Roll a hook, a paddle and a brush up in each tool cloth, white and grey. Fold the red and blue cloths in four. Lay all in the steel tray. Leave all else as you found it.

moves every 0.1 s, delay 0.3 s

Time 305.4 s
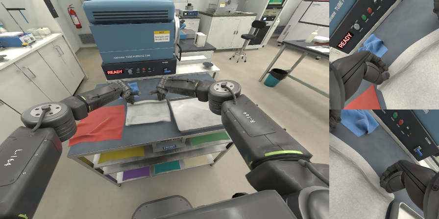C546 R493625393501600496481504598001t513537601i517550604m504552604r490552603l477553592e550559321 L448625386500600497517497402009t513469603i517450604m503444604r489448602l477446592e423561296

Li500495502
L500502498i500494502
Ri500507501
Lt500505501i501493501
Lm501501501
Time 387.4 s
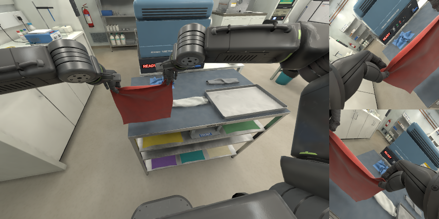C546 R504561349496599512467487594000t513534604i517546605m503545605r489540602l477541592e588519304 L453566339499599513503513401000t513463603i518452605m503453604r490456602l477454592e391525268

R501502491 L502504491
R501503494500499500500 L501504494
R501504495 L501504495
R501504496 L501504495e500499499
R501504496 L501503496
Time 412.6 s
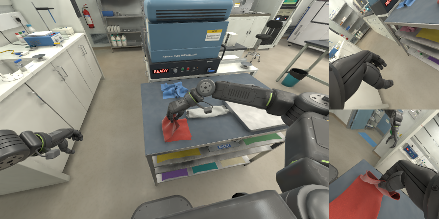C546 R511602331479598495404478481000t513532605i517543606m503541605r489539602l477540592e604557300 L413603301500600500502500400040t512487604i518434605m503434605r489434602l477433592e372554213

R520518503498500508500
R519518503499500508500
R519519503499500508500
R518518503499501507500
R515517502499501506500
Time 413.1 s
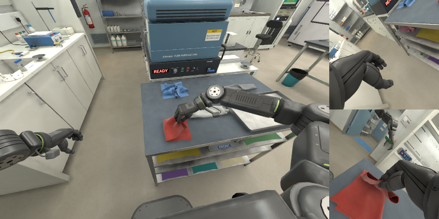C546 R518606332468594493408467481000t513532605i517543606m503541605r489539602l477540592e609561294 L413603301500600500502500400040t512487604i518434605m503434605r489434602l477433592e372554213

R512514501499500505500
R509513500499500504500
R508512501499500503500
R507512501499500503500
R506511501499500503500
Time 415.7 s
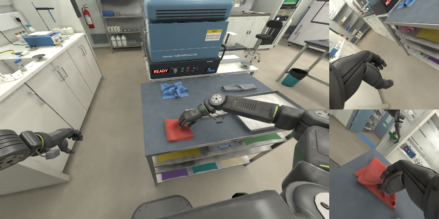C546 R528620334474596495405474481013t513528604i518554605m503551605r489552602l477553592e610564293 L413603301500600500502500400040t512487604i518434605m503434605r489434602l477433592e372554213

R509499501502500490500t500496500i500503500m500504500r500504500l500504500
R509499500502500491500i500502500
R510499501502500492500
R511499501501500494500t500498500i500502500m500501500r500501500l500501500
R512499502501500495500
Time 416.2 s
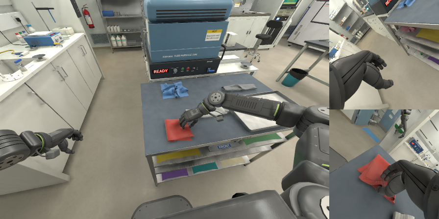C546 R531620335487599497403487481025t513521604i518558605m503559605r489559602l477561592e610562294 L413603301500600500502500400040t512487604i518434605m503434605r489434602l477433592e372554213

R513499502m500501500r500501500l500501500
R513499502501500497500
R512497501501500497500t500497500i500503500m500503500r500503500l500503500
R507490500501500495500
R500481499502500493500t500497500m500503500r500503500l500503500
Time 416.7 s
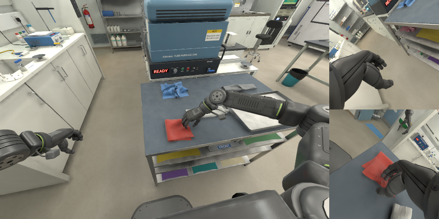C546 R535620336494600499402494481029t512518604i518561605m503560605r489561602l477562592e611560293 L413603301500600500502500400040t512487604i518434605m503434605r489434602l477433592e372554213

R495474498502500491500t500496500i500503500m500503500r500503500l500504500
R492471498502500491500e495484508
R494478498501500493500
hold
hold
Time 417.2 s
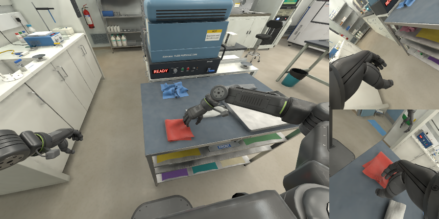C546 R537615336502600501402502481038t512514604i518565605m503565605r489565602l476567592e611558293 L413603301500600500502500400040t512487604i518434605m503434605r489434602l477433592e372554213

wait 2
R500499499
R498499501t500497500i500503500m500503500r500503500l500502500
R491500508500501501500m500504500r500504500l500503500
R482502516500503502500m500502500r500503500
R474504523500504503500t501495500i499505500m500505500r500505500l501502500
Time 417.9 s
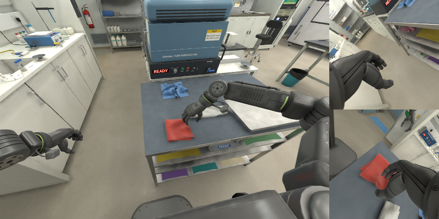C546 R536610336507600501402507481040t512513604i518566605m503565605r489566602l476568592e610555294 L413603301500600500502500400040t512487604i518434605m503434605r489434602l477433592e372554213

R470504526500505503500t501498500i499502500m500502500r500502500l501502500
R469504527500505503500t500493500i500507500m500507500r500507500l500506499
R469504528500505503500t500498500i500502500m500502500r500502500l500502500
R469505528500505503500t500494500i500506500m500506500r501506500l500505498
R471505527500505503500t500494500i500506500m500506500r501505500l500505498
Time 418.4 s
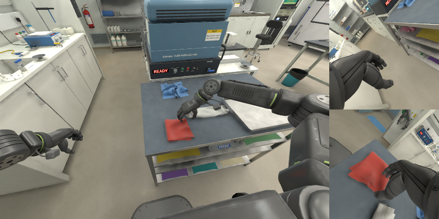C546 R529611341505600500401505484050t513508604i517571605m503571605r489571602l477572592e605556300 L413603301500600500502500400040t512487604i518434605m503434605r489434602l477433592e372554213

R477509520i500505500r500505500
R486513512
R493517505501501501500
R497518503e494506503
R497519501
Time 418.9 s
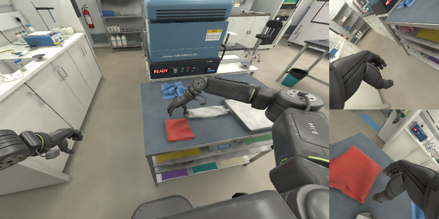C546 R519613351501600499401501490065t513501604i518579605m503578605r490579602l477578591e595558308 L413603301500600500502500400040t512487604i518434605m503434605r489434602l477433592e372554213

R498519501
R500514495
R502508489
R503503484
R504500482
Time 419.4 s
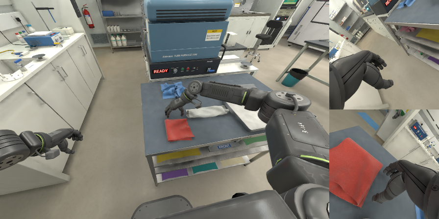C546 R516620354500600500400500491068t512499604i518579605m503580605r489580602l477580590e592561310 L413603301500600501502501400040t512487604i518434605m503434605r489434602l477433592e372554213

R504499481
R504499481
R504499480
R504498481
R502492488
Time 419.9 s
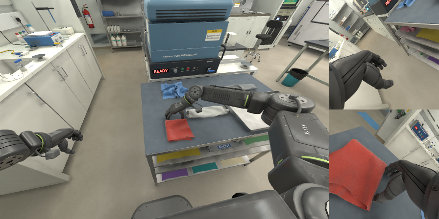C546 R516622349500600500400500491068t512499604i517579605m503580605r489580602l477580590e595562308 L413603301500600500502500400040t512487604i518434605m503434605r489434602l477433592e372554213

R500484495e503490499
R497477501
R495474502t500503500i500497500m500497500r500498500l500498501
R491479493500498495500t500508501i500496501m500498500r500494500l500495502
R487486481501497491500t501515501i500492501m500496500r500493500l500495502
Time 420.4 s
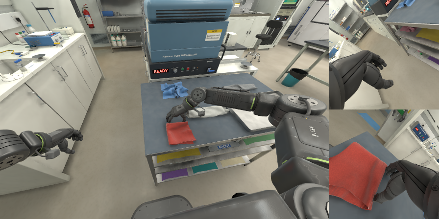C546 R517621343500600500400500491068t512499604i517579605m503580605r489580602l477580590e598561305 L413603301500600500502500400040t512487604i518434605m503434605r489434602l477433592e372554213

R483493471502496487500t501520499i500490500m500495500l500495501
R481496466502495485500t500501499i500498499
R481496465503495484500t500498499m500498500r500497500l500497500
R481497465503495483500t499494500i500499500m500495500r500496500
R481497465503495484500l500498500
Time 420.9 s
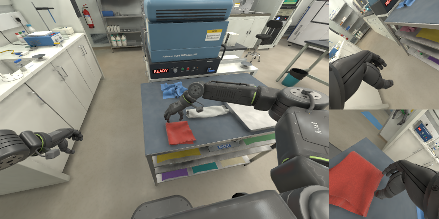C546 R514614341505600500401505489052t513510605i517573606m503576605r489574602l477576592e596555307 L413603301500600500502500400040t512487604i518434605m503434605r489434602l477433592e372554213

R482498466502496484500e468484516
R487498474502497489500e474487512
R493499484501498493500
hold
hold
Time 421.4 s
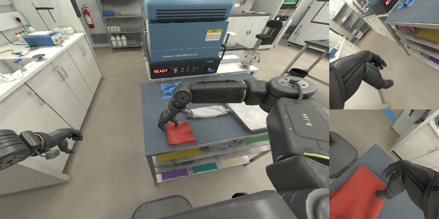C546 R507612327528596505406528483046t512510604i517569605m503569605r489569602l477571592e587550313 L413603301500600500502500400040t512487604i518434605m503434605r489434602l477433592e372554213

hold
hold
R501504500
R502509500
R503513500500499500500
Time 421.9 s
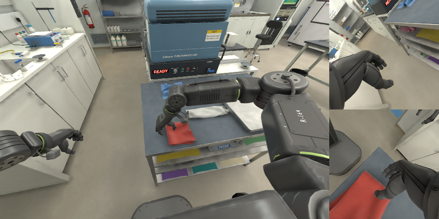C546 R505613324534594507408534482046t512510604i517569605m503569605r489569602l477571592e583548315 L413603301500600500502500400040t512487604i518434605m503434605r489434602l477433592e372554213

R504515499
R504516499
R505515499500499500500
R509511500
R515506501
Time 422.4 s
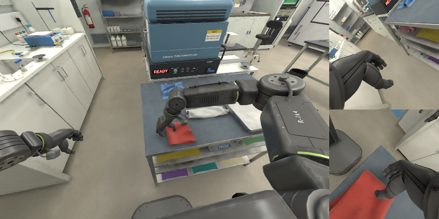C546 R506617324534594507408535481046t512510604i517569605m503569605r489569602l477571592e583550315 L413603301500600500502500400040t512487604i518434605m503434605r489434602l477433592e372555213

R519503501
R522501501
R523500501
R523500501
R523500501
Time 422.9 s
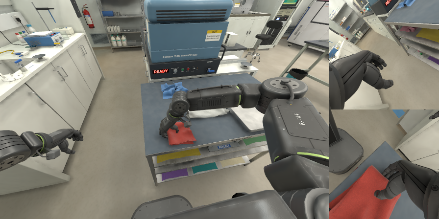C546 R510620324534594507408534480046t512510604i517569605m503569605r489569602l477571592e586552314 L413603301500600500502500400040t512487604i518434605m503434605r489434602l477433592e372555213

R523500501
R523500501500500500500
R523500501e516497489 Le500501501
R523500501
R523499501
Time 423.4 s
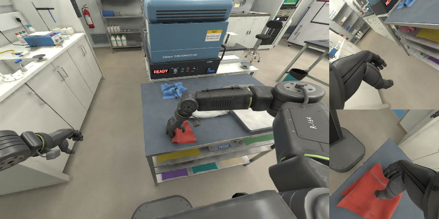C546 R518620325534594507408534480046t512510604i517569605m503569605r490569602l477571592e593553310 L413603301500600501502500400040t512487604i518434605m503434605r489434602l477433592e372555213

R523500502i501499500
R523500502
R523500501
R523500501m501499500
R523500501
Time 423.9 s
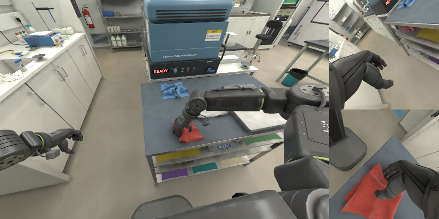C546 R527620325533594507408534480046t512510604i518569605m503569605r489569602l477571592e599552305 L413603301500600500502500400040t512487604i518434605m503434605r489434602l477433592e372554213

R521500501i499500500m500498500
R516500501
hold
hold
Ri501500500
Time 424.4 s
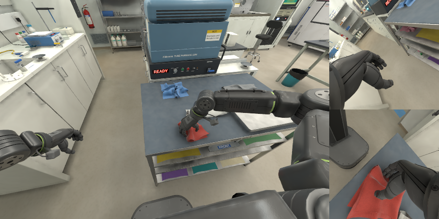C546 R535620326533594507408534480046t512510604i518569605m504569605r489569602l477571592e605552300 L413603301500600500502500400040t512487604i518434605m503434605r489434602l477433592e372555213

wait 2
R496499498
R491498497
R486497496
R484495496m500501500
R487486497
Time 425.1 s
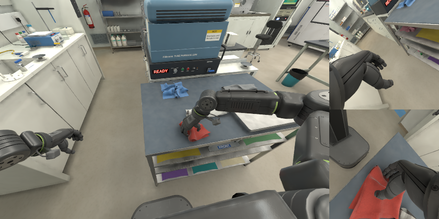C546 R536620326534594507408534480046t512510604i518569605m503568605r489569602l477571592e606552299 L413603301500600500502500400040t512487604i518434605m503434605r489434602l477433592e372555214

R491476497
R496467498e499485500
R499465499500501500500 L504499500t500502500i500498500m500499500r500498500l500498500
R507472504501508501500 L519500504500498500500
R514482509501515502500t500501500i500499500 L537501509500496500500t500502500i500498500m500498500r500497500l500498500
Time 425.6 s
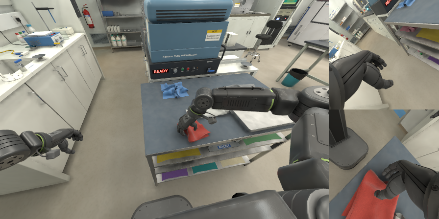C546 R531616325534594507408534480046t512510604i518569605m503569605r489569602l477571592e604551301 L413603301500600500502500400040t512487604i518434605m503434605r489434602l477433592e372554213

R521490514502522503500m500499500 L552502514499495500500t500502500i500498500m500498500l500498500
R525494516502525504500r500499500l500499500 L559502518499494500500t500502500i500498500m500497500r500498500l500498500e505474582
R526495516502526504500 L562503518500494500500t500502500i500498500r500498500l500498500
R526495516502527504500t500501500 L562503517501493500500t500502500i500498500m500498500r500498500l500498500
R526495515502527504500 L563503515501493500500t500503500i500498500m500498500r500497500l500498500e532480591
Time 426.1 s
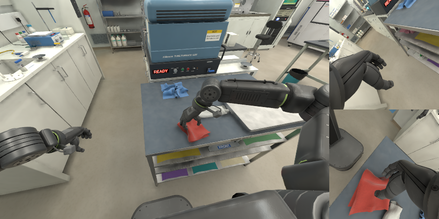C546 R535607328533594503406533495045t512511604i518568605m503568605r489569602l477571592e607548298 L423603304500600500506500400045t512489604i518432605m503432605r489431602l477429592e371552223

R526495515502527504500 L564502515501493500500i500498500m500498500e542476590
R526496516502526504500 L564502515501494500500t500503500i500497500m500497500r500497500l500498500e552466585
R526496516503526504500r500499500l500499500 L563502516500494500500e564458578
R526495516503526504500i500499500m500499500 L562502516500494500500t501503500i500497500m500497500r500498500l500498499e574453569
R526495515503527503500m500499500 L562503516500493500500r500498500e582454560
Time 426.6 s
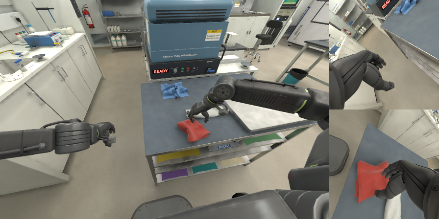C546 R544606334527596495408527529044t512511604i518568605m503568605r489568602l477570592e614549290 L446605310500600500515500401051t512493604i518429605m503429605r489428602l477426592e379543257

R526495515502527503500t500505500i499497500m500499500 L562502516501493500500t500503500i500497500m500497500r500497500l500497499e589455549
R525495515502527503500t500501500i500499500r500499500 L562503516501493500500e591460538
R525495515502527504500 L561502516501494499500t500503500i500497500m500497500r500497500l499495498e584473529
R525495515502526504500m500499500 L561503516500494499500e575490524
R525495515503526504500 L561502516500494499500t500503500i500497500m501497500r500497500l500497499
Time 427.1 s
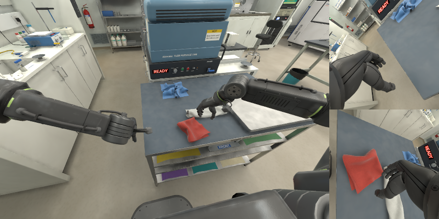C546 R553604339520597490421522556042t512512604i518567605m503567605r489567602l477569592e618550282 L467606316500600499523500403058t513496604i518425605m503425605r489425602l477425592e406526284

R525495515503526503500t500501500i500499500l500499500 L561503516500494500500e564509518
R525495515503527503500t501500500 L562503515501494500500t500503500i500498500m500497500r500497500l500496498e556522518
R524495514502525503500 L559503514501494499500e546534518
R518496510502519502500 L544501510501495499500i500499500e530533514
Ll499498499
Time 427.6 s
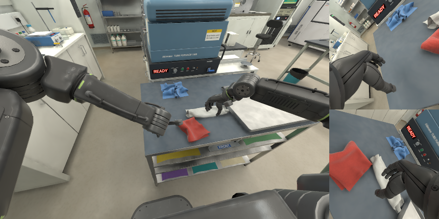C546 R563602346510599487447517583040t512513604i518566605m503566605r489567602l477568592e621551277 L493607324499600499532500405067t512500604i518421605m504421605r489420602l477420590e435521293

hold
Rt499500500 L502500499
hold
R500499499500500500500
hold
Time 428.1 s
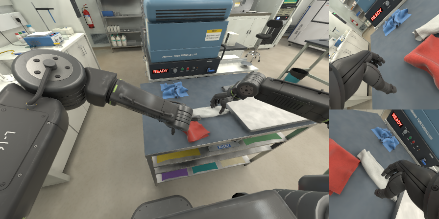C546 R568602349505599487464514592040t513513604i518565605m503566605r489567602l477568592e621551275 L506608327500600500537500407070t513502604i518420605m503419605r489419602l477422590e447530298

hold
R499499499
L498499499
hold
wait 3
L498499499
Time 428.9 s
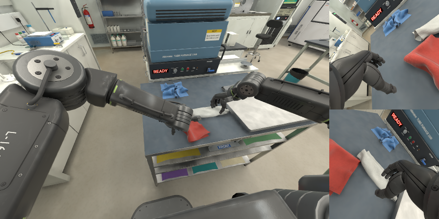C546 R568602349505599487464514592040t512513604i518565605m503566605r489567602l477568592e621551275 L506608327500600500537500407070t513502604i518420605m503419605r489419602l477422590e447530298

L497499499 B500498500
L496499499 B500497500
L495500498 B500495500
L494500497 B500495500
L491500497 B501493500
L490499496 B501492500
L488499496 B501491500
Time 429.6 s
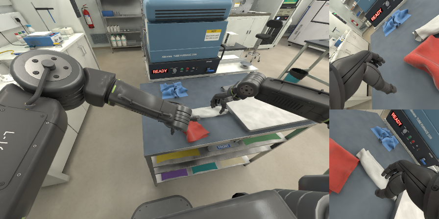C546 R568602349505599487464514592040t512513604i518565605m503566605r489567602l477568592e622551275 L505608327500600500537500407070t513502604i518420605m503419605r489419602l477422590e446530298

L488499496 B500490500
L486499495 B500489500
L485499495 B501488500
L483500495 B501487500
L482500495 B501486500
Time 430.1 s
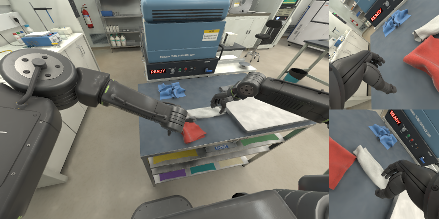C546 R568602349505599487464514592040t512513604i518565605m503566605r489567602l477568592e621551275 L501608326500600500537500407070t513502604i518420605m503419605r489419602l477422590e442530297

L481500494 B501486500
L480499493 B501485500
L479499494e483495495 B501484500
L478499494e483493494 B501483500
L478499494e482495494 B501483500
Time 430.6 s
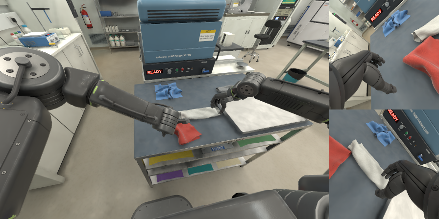C546 R568602349505599487464514592040t512513604i518565605m503566605r489567602l477568592e622551275 L496608324500600500537500407070t513502604i518420605m503419605r489419602l477422590e437529297

L478500493e481496494 B501483500
L477500493 B501483500
L476500493 B501482500
L476499493 B501482500
L476499493 B501482500
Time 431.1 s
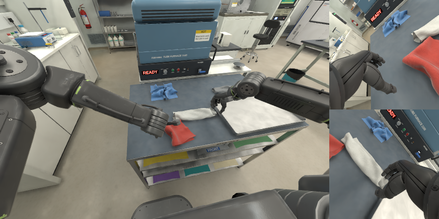C546 R568601349505599487464514592040t512513604i518565605m503566605r489567602l477568592e621551275 L488607322500600500537500407070t513502604i518420605m503419605r489419602l477422590e430527295

L476499493 B501482500
L476500493 B501482500
L476500493 B501482500
L477500493e481496490 B501483500
L477500493 B501483500
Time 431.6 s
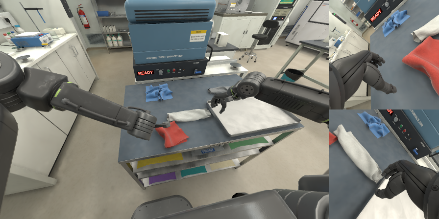C546 R568601349505599487464514592040t512513604i518565605m503566605r489567602l477568592e621551275 L478607320500600500537500407070t513502604i518420605m503419605r489419602l477422590e421526292

L478499493 B501483500
L478499493 B501484500
L479499494 B501485500
L480500494 B501485500
L481500494 B501486500
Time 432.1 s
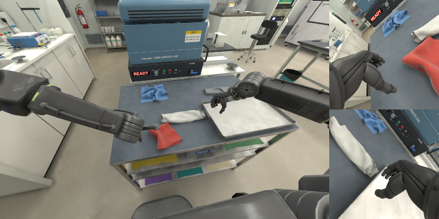C546 R569601349505599487464514592040t512513604i518565605m503566605r489567602l477568592e622551275 L471608318500600500536500407070t513502604i518420605m503419605r489419602l477422590e414525288

L483500495 B501487500
L483499495500501500500 B501488500
L484499495 B500489500
L485499495e489497490 B500490500
L487500495 B500491500
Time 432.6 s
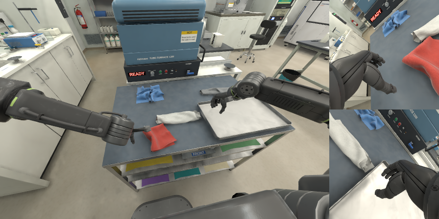C546 R568601349505599487464514592040t512513604i518565605m503566605r489567602l477568592e622551275 L463608316500600500536500407070t513502604i518420605m503419605r489419602l477422590e407525284

L488500496 B501492500
L490500497 B501493500
L491500497 B501494500
L493499497 B500495500
L495499497 B500497500
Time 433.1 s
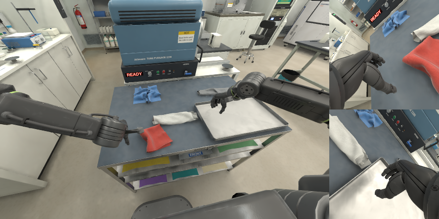C546 R568602349505599487464514592040t512513604i518565605m503566605r489567602l477568592e621551275 L458608315500600500536500407070t513502604i518420605m503419605r489419602l477422590e402525280

L496499498 B500498500
hold
hold
hold
hold
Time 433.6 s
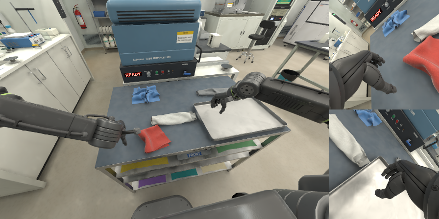C546 R569601349505599487464514592040t512513604i518565605m503566605r489567602l477568592e622551275 L456608314500600500536500407070t513502604i518420605m503419605r489419602l477422590e400525278

L507506497500496500500t500501500i500499500m500499500l499496498e514498511
L513512495500492500500t500502500i500498500m500498500r500498500l499495498e528496520
L519517494500489500500e542496528
L522519493500487500500t500502500i500498500m500498500r500498500e548495529
L523520493500487500500l500498499e551497528
L522520493500487500500e550499525
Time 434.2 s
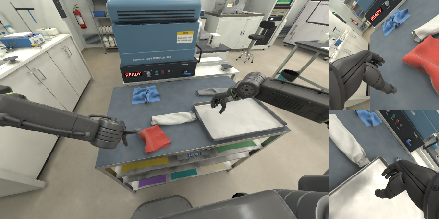C546 R569601349505599487464514592040t512513604i518565605m503566605r489567602l477568592e622551275 L457609314500600500538500408072t512503604i518418605m503418605r489418602l477420590e403524280

L517519495e540503519
L512518497
L509517499
L506516499
L504511499
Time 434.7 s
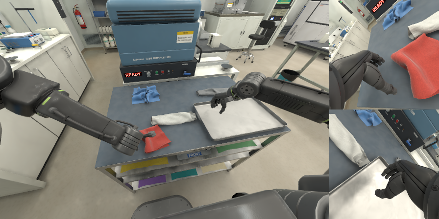C546 R568602349505599487464514592040t512513604i518565605m503566605r489567602l477568592e622551275 L465617312500600500553500415076t512505604i518416605m503417605r489416602l477416588e421523290

hold
hold
hold
hold
L502500500500503500500
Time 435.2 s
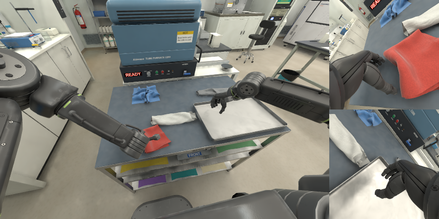C546 R568601349505599487464514592040t512513604i518565605m503566605r489567602l477568592e622551275 L468622312500600500554500416076t512505604i518416605m503417605r489416602l477416588e426527294

L504500501500506500500
L507500501500509500500
L508500501500511500500
L508500501501511500500
L508500501501511500500
L508499502500511499500
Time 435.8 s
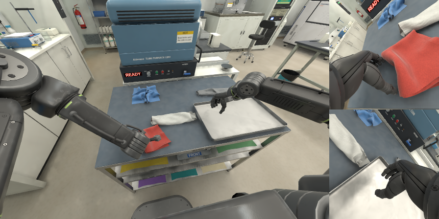C546 R568601349505599487464514592040t512513604i518565605m503566605r489567602l477568592e622551275 L469622312500600500549500413076t512505604i518416605m503417605r489416602l477416588e426527294

L508499502500511499500
L507499502500511500500
L508500501500511500500
L509500501500509500500e497506501
L511500501500507500500e497510503
